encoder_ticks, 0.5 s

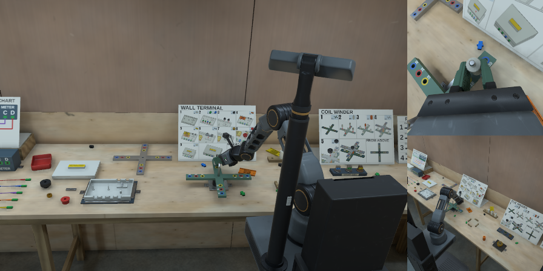R joints -14 42 105 -55 -30 -147, 608 217 85, 60 57 -57, 69 -72 0, 24. Torso joints 499. Base. Camera -862 573 978, 88 -16 -45, -17 -99 4
1886,2521,3243,1424,1711,377,24,499,0,0,2048

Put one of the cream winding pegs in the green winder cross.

1886,2523,3244,1430,1709,370,38,499,0,0,2048
